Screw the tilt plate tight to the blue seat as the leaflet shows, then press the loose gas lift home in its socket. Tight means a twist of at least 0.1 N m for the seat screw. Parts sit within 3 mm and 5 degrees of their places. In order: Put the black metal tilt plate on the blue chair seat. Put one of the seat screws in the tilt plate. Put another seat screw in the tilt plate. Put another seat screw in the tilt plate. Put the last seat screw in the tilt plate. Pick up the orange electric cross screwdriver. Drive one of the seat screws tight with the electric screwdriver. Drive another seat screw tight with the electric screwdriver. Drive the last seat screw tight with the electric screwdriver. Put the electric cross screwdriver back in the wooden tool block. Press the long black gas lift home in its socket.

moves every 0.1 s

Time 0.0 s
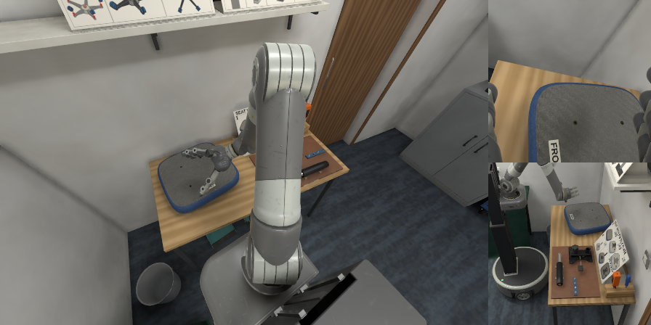C551 R450665364415550481462470588152t500408676i530590678m500590678r470590678e519544331 E467551

hold
B500500495
B500500481
B500500464
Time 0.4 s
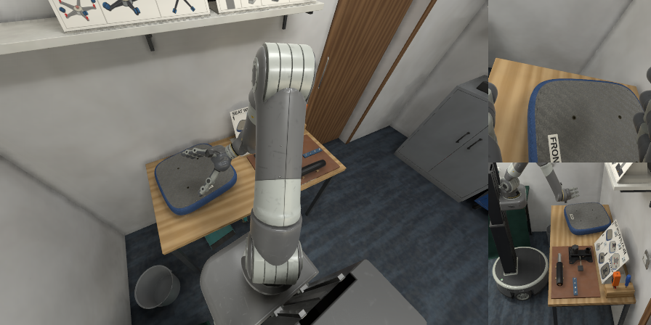C551 R450665364415550481462470587152t500408676i530590678m500590678r470590678e518544331 E467551

R502500501 B500500450
B500500441
B500500437
B500500441
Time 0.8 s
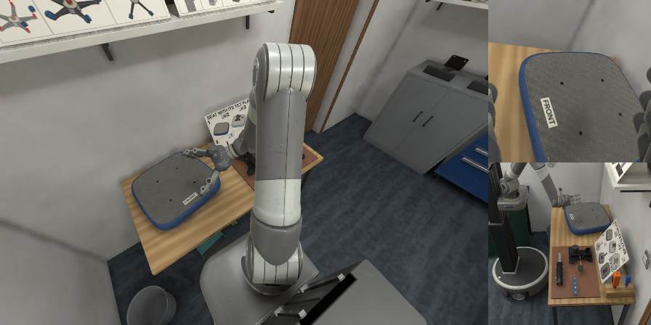C551 R450665364415550481462470588152t500408676i530590678m500590678r470590678e518544331 E467551

B500500451
B500500465
B500500482
hold
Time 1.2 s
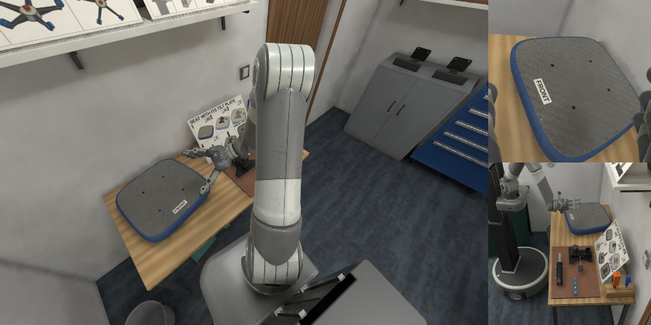C551 R450665364415550481462470588152t500408676i530590678m500590678r470590678e519544331 E467551

R498500499 B500500500
B500500498
B500500495
B500500493
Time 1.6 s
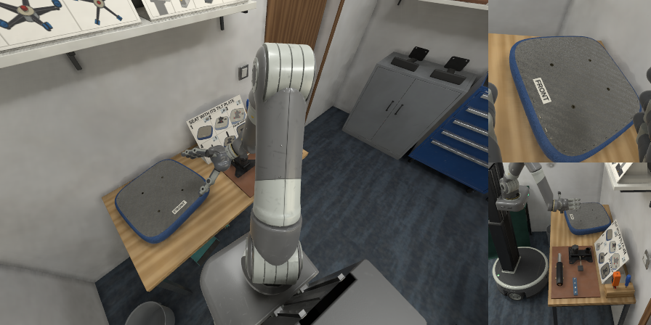C551 R449665364415550481462470588152t500408676i530590678m500590678r470590678e519544331 E467551

B500500491
B500500490
B500500489
B500500488
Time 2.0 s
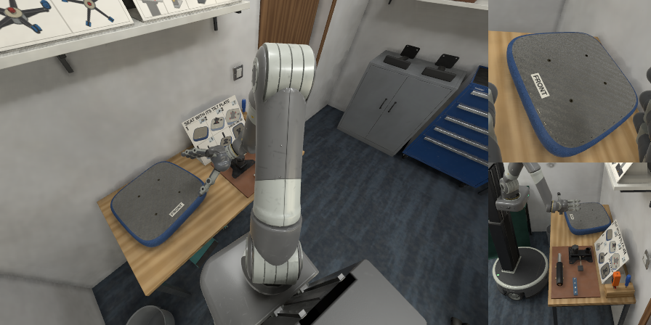C551 R449665364415550481462470588152t500408676i530590678m500590678r470590678e519544331 E467551

B500500486
B500500485
B500500485
B500500484
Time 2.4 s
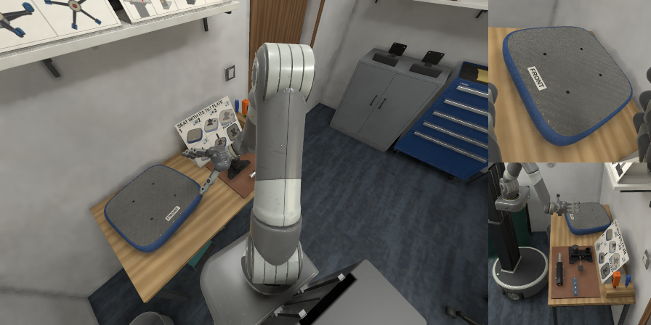C551 R449665364415550481462470588152t500408676i530590678m500590678r470590678e519544331 E467551

B500500483
B500500483
B500500483
B500500483
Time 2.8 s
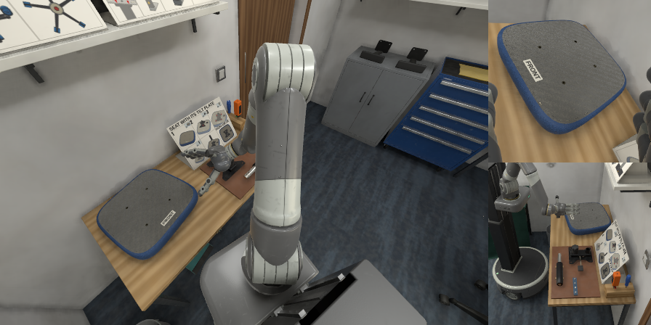C551 R449665364415550481462470588152t500408676i530590678m500590678r470590678e519544331 E467551

B500500483
B500500483
B500500484
B500500484
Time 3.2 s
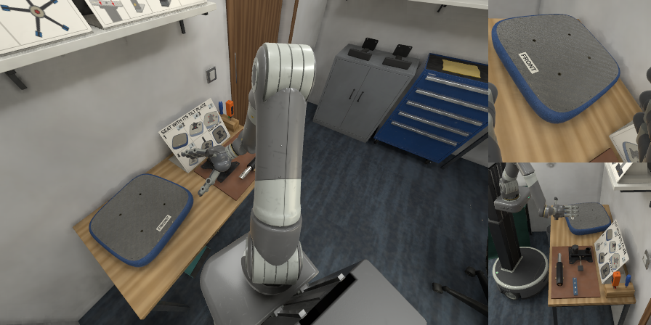C551 R449665364415550481462470588152t500408676i530590678m500590678r470590678e519544331 E467551

B500500485
B500500486
B500500487
B500500488
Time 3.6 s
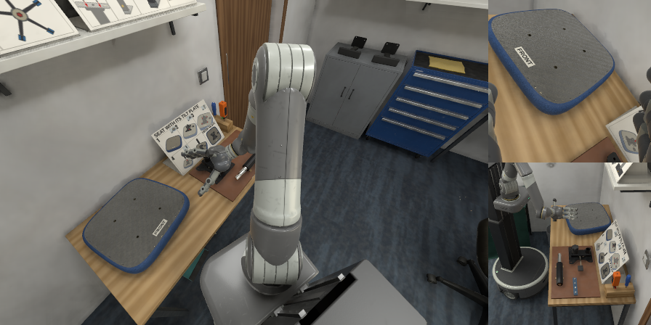C551 R449665364415550481462470588152t500408676i530590678m500590678r470590678e519544331 E467551

B500500489
B500500491
B500500493
B500500494
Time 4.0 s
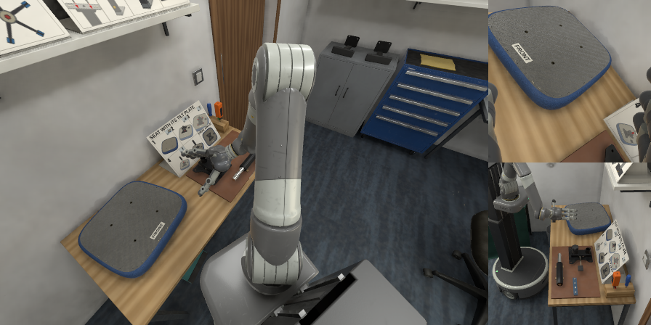C551 R449665364415550481462470588152t500408676i530590678m500590678r470590678e519544331 E467551

B500500495
hold
B500500499
hold
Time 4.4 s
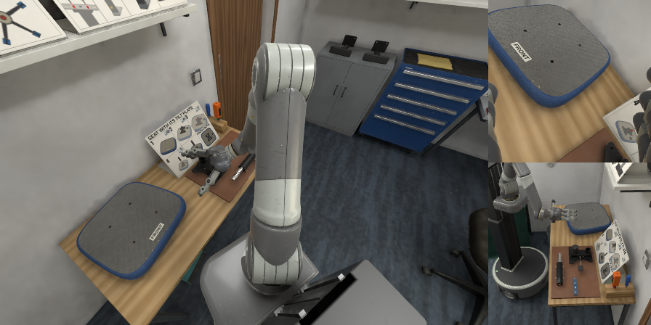C551 R449665364415550481462470588152t500408676i530590678m500590678r470590678e519544331 E467551

B500500499
hold
B500500498
B500500497
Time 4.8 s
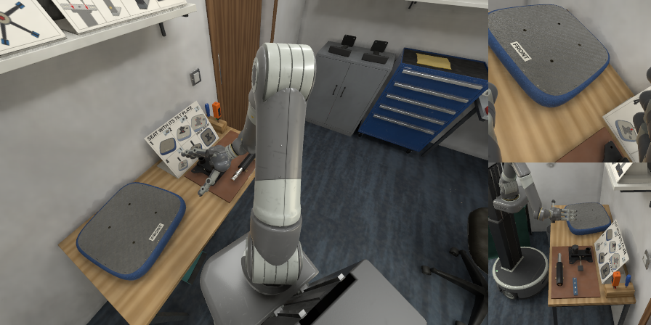C551 R449665364415550481462470588152t500408676i530590678m500590678r470590678e519544331 E467551

B500500497
B500500496
B500500495
B500500495
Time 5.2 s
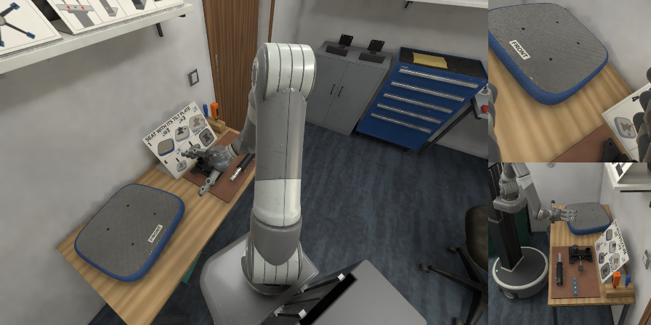C551 R449665364415550481462470588152t500408676i530590678m500590678r470590678e519544331 E467551

B500500495
B500500494
B500500494
B500500494
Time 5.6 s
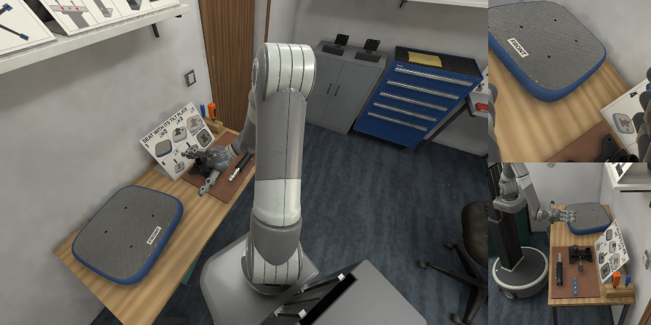C551 R449665364415550481462470588152t500408676i530590678m500590678r470590678e519544331 E467551

B500500493
B500500492
B500500492
B500500492
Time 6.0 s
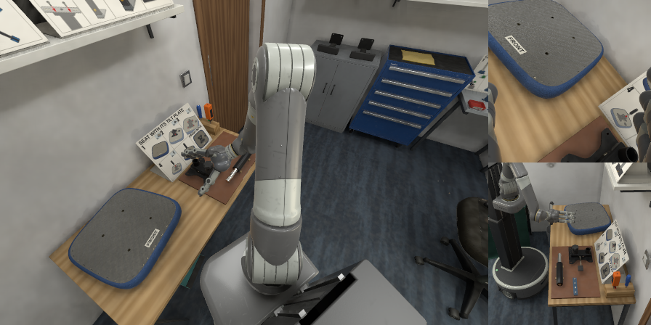C551 R449665364415550481462470588152t500408676i530590678m500590678r470590678e519544331 E467551

B500500492
B500500492
B500500492
B500500491
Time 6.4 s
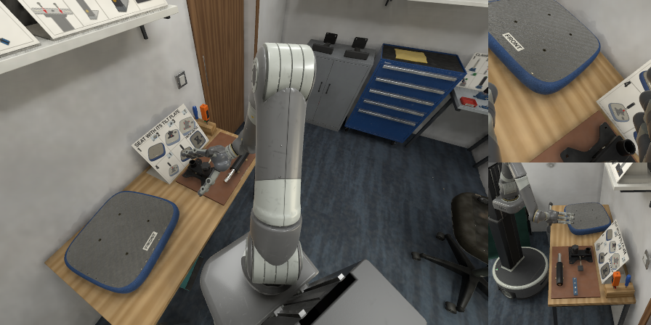C551 R449665364415550481462470588152t500408676i530590678m500590678r470590678e519544331 E467551

B500500491
B500500491
B500500491
B500500491
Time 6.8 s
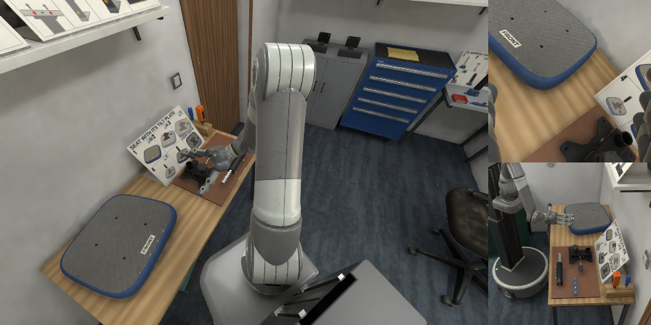C551 R449665364415550481462470588152t500408676i530590678m500590678r470590678e519544331 E467551

B500500492
B500500492
B500500492
B500500492
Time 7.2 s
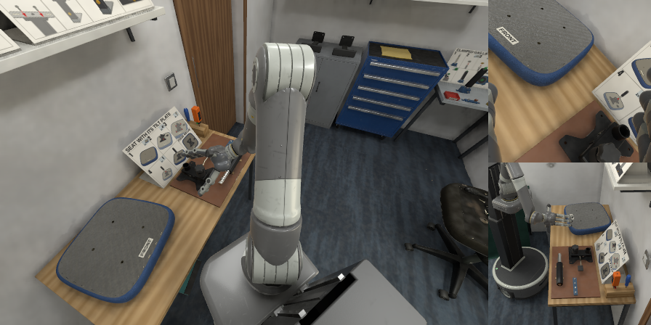C551 R449665364415550481462470588152t500408676i530590678m500590678r470590678e519544331 E467551

B500500492
B500500492
B500500492
B500500493
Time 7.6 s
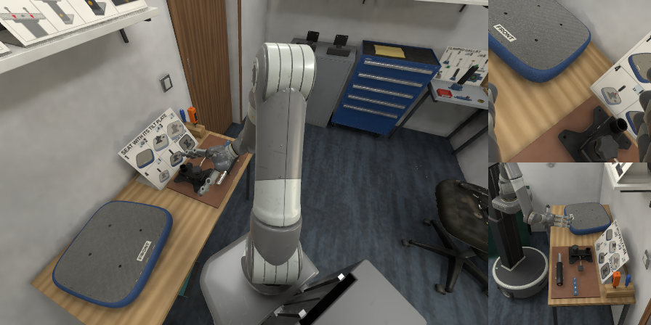C551 R449665364415550481462470588152t500408676i530590678m500590678r470590678e519544331 E467551

B500500493
B500500494
B500500494
B500500495
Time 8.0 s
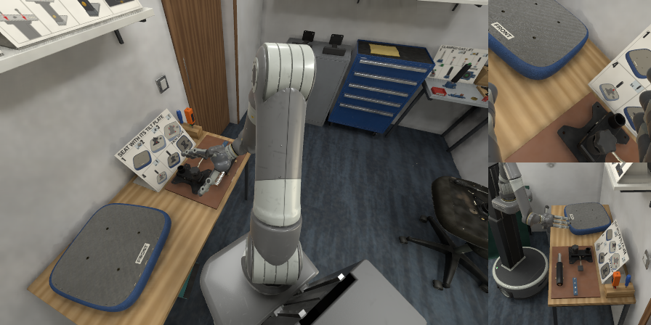C551 R449665364415550481462470588152t500408676i530590678m500590678r470590678e519544331 E467551

B500500495
B500500495
B500500496
B500500497
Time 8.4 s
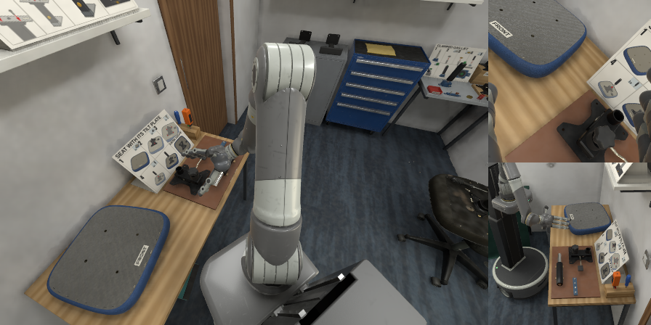C551 R449665364415550481462470588152t500408676i530590678m500590678r470590678e519544331 E467551

B500500497
hold
B500500499
hold
